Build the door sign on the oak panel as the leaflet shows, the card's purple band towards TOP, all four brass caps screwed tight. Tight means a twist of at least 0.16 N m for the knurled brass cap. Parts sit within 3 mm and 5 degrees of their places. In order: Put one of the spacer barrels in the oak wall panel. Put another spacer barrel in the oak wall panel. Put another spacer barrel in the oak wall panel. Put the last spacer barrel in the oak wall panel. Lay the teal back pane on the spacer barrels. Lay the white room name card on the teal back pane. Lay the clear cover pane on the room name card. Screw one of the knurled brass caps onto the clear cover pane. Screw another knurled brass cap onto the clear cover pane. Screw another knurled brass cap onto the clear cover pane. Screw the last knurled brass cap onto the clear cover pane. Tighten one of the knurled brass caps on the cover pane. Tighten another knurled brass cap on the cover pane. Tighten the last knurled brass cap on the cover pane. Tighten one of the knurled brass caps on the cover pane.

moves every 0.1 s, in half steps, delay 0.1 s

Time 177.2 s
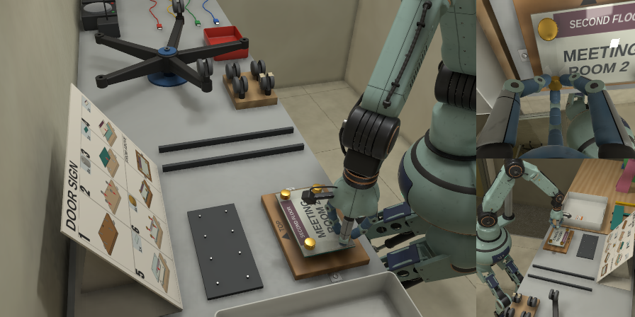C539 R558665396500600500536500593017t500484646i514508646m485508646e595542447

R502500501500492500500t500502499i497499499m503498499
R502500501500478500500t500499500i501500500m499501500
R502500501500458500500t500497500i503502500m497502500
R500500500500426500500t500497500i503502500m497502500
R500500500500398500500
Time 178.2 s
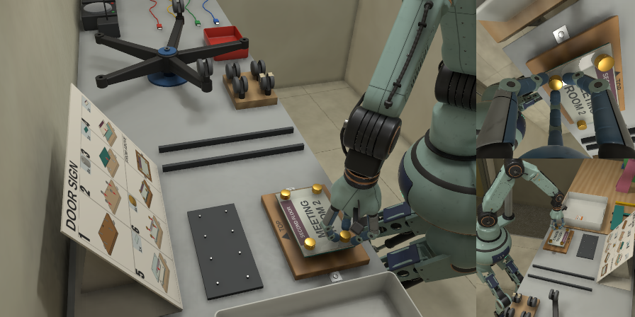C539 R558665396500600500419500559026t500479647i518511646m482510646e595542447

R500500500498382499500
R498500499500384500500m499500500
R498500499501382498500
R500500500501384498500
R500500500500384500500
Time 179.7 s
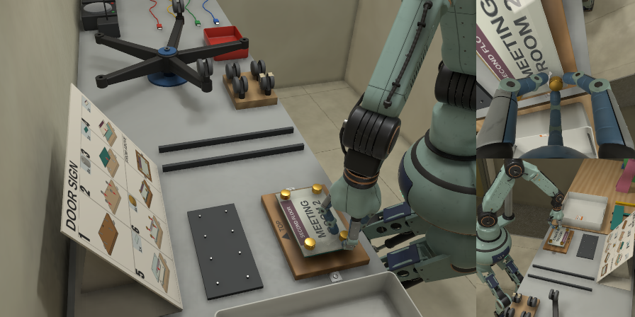C539 R558665396500600500587500452027t500478647i519511646m481511646e595542447

R500500500500458500500
hold
hold
hold
R500500500500502500500t500505500i496498500m509495500
hold
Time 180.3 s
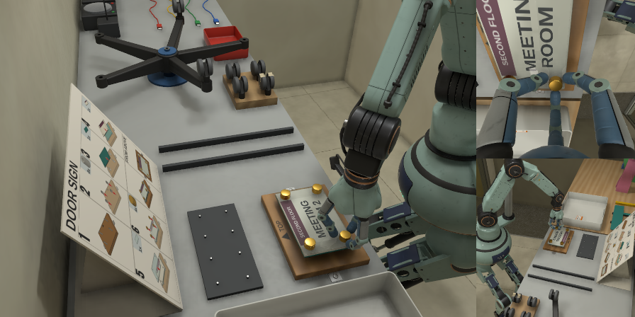C539 R558665396500600500597500476027t500478647i519511646m481511646e595542447

R500500500500506500500t500505500i496498500m505498500
R500500500500510500500i496498500m500500499
R500502500500526500500t500505498i494497497m508495496
R500502500500548500500t500514493i483490490m520488488
R498500499500574500500t500518490i479488486m525485484
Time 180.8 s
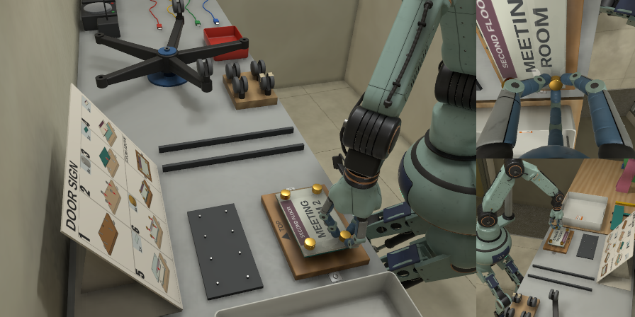C539 R558665396500600500594500465019t500483647i515508647m485509647e595542447

R497500501500594500500i479489487m523486485
R499498502500608500500t500518490i477489485m522484484
R499498502502616501500t500520489i474488483m524482482
R499498502502618501500t500522487i471487480m526480479
R500498500500616500500i470487479m527480478
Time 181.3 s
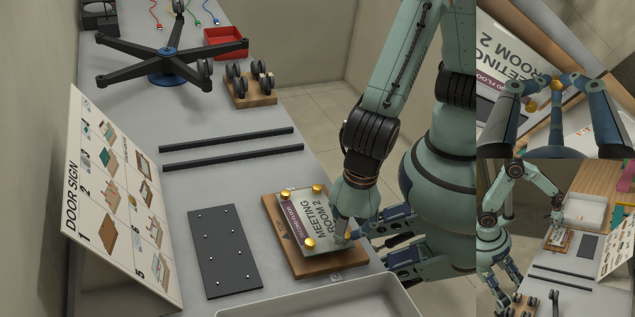C539 R557665396500600500532500405016t500484646i515507646m488509646e595543447

R499498502500616500500t500523486
R499498502500618500500m527480478
R500498500500618500500
R500498500500614500500
R500498500502604501500
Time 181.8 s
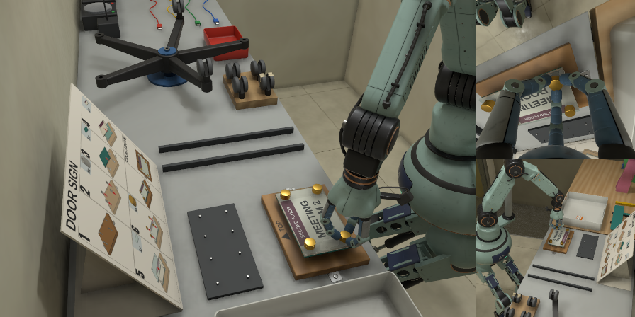C539 R558665396500600500430500428015t500484646i515507646m488509646e594543447

R500498500502590501500m526479478
R500498500500576500500t500521488i472489482m524480481
R500498500500564500500t500516491i478493487m519483487
R500498500500554500500m519483487
R500500500500546500500
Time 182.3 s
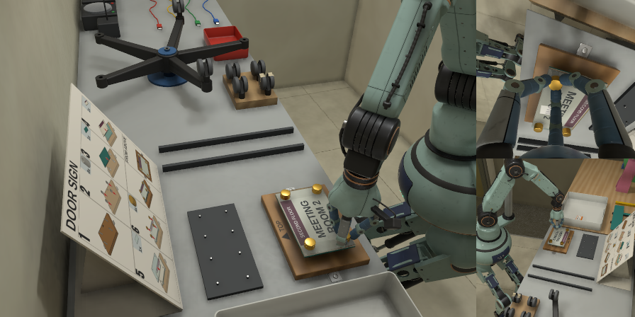C539 R558665396500600500400500502015t500484646i514507646m487508646e594543447

R500500500500538500500t500517491m519483486
R502500501500530500500t500520490i476491485m522482484
R502500501500520500500t500522488i473489483m524480481
R500500500500512500500t500524486i471488480m527479478
R500500500500510500500
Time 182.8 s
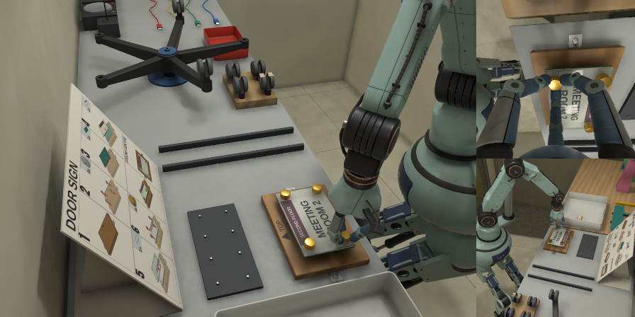C539 R558665396500600500406500533015t500484646i514508646m487508646e594543447

R500500500500510500500
R500500500498510499500
R500500500498510499500
R500500500500510500500
R500500500500510500500
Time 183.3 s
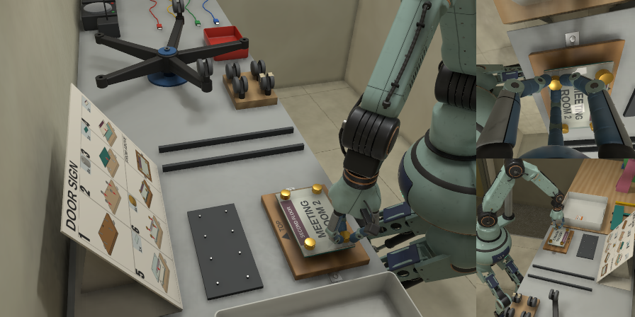C539 R558665396500600500409500542015t500484646i514508646m487508646e594543447

R500500500500510500500m526478479
R500500500500510500500
R500500500500510500500
R500500500500510500500
R500500500500512500500
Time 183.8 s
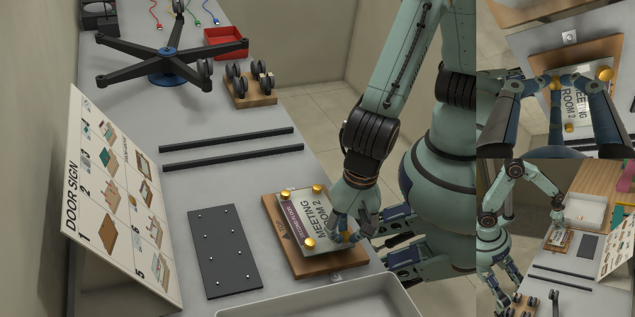C539 R558665396500600500413500549015t500484646i514508646m488508646e594543447

R500500500500510500500
R500500500500510500500
R500500500500510500500
R500498500500510500500m525477479
R500498500500512500500
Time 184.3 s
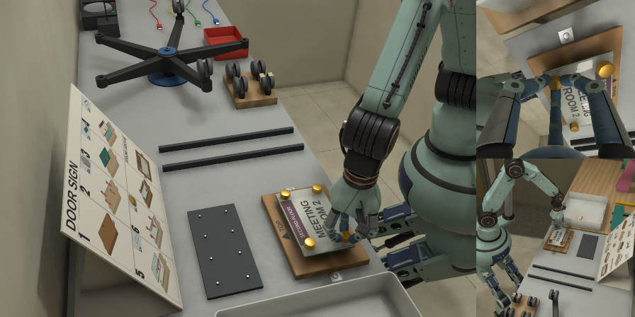C539 R558665396500600500418500557015t500484646i514508646m487507646e594543447

R500500500499518502500
R500500500499526502500
R501500498500530500500
R501500498500530500500
R500500500500528500500i472486480m526479479
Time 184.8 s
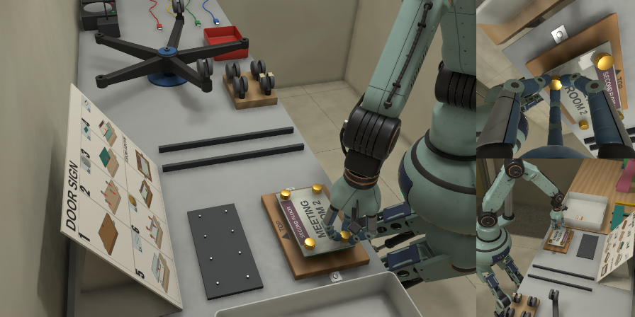C539 R558665396500600500430500571015t500484646i514508646m487506646e595543447

R500500500500528500500
R501500498500522500500
R501498498500516500500
R498498499500512500500
R498500499500510500500
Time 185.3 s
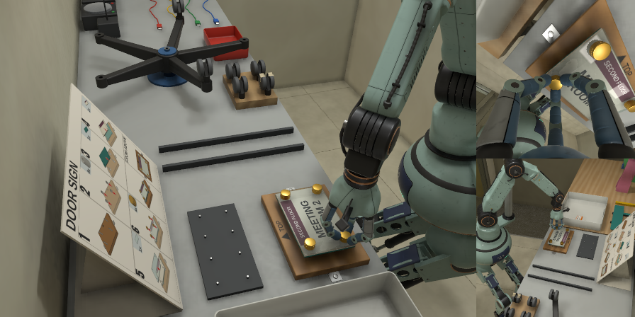C539 R558665396500600500447500585015t500484646i514508646m488507646e595543447

R501500498500510500500
R500500500500500500500
hold
hold
hold
